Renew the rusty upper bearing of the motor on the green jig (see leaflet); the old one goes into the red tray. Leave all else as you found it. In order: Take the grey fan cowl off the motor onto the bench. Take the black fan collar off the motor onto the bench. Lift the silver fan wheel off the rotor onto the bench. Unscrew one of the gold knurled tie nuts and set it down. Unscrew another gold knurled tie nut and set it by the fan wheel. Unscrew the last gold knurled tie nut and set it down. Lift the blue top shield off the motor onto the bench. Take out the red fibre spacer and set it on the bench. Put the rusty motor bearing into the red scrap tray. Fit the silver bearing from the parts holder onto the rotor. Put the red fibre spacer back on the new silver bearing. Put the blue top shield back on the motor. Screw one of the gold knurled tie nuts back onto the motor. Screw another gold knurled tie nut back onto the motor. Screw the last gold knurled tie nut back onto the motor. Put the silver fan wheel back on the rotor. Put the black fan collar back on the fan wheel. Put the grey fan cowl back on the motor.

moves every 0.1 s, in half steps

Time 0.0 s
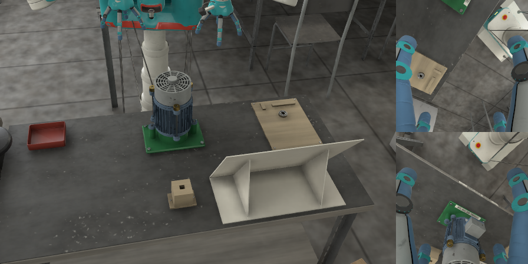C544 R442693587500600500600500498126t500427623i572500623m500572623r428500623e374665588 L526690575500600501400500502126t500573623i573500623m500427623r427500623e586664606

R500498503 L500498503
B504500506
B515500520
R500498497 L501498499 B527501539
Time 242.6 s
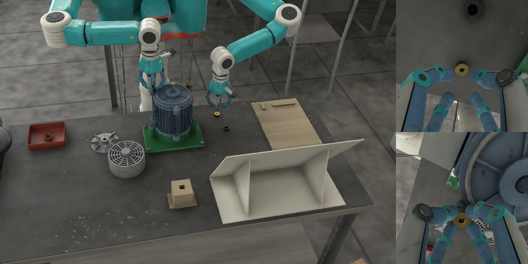C544 R470726544500600500476500403016t500485622i515500623m500515622r485500622e397676549 L531767569500600500480500402031t500522623i522500623m500477623r478500623e591693605

R500496503500604500500t500512493i481500489m500483490r519500489e497498500
R500494503500566500500t500504498i493500497m500494497r507500497
R500494503500516500500t500499500i501500500m500501500r499500500
R500494503500456500500t500498500i502500500m500502500r498500500
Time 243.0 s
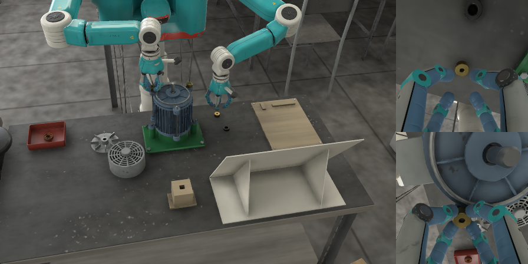C544 R470726544500600500434500425019t500484622i515500623m500516622r484500623e397676549 L531767569500600500480500402031t500522623i522500623m500477623r478500623e591693605

R500492503500412500500t500497500i503500500m500503500r497500500
R499494501500392500500t500497500i503500500
R499494501500388500500m500502500r498500500
R499496501500388500500i503500500m500502500r497500500
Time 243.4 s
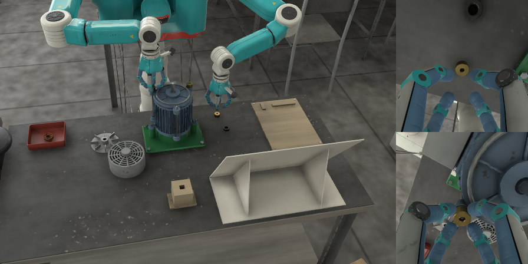C544 R469726544500600500501500400025t500481622i519500623m500519623r481500623e397676549 L531767569500600500480500402031t500522623i522500623m500477623r478500623e591693605

R499496501500388500500t500498500i503500500m500502500
R500498503500388500500m500502500
R500498503500388500500t500498500r498500500e497494500
R500498503500390500500t500499501
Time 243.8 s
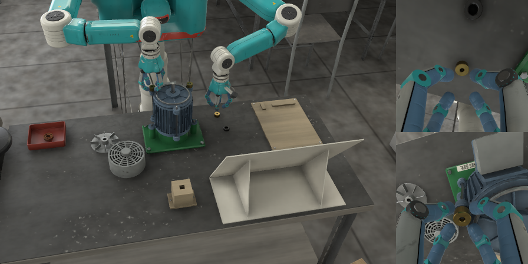C544 R469726544500600500574500433029t500479622i521500623m500521623r479500623e397675549 L531767569500600500480500402031t500522623i522500623m500477623r478500623e591693605

R499496501500390500500m500501501
R499498501501388499500
R499498501501388499500
R501496501500388500500
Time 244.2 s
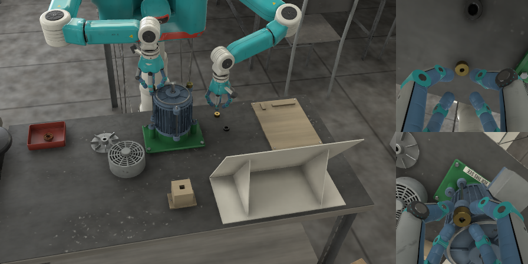C544 R469726544500600501600500509030t500478623i521500623m500522623r478500623e397675549 L531767569500600500480500402031t500522623i522500623m500477623r478500623e591693605

R501496501500388500500e500494500
R500498503500388500500
R499498501500388500500
R499498501500388500500
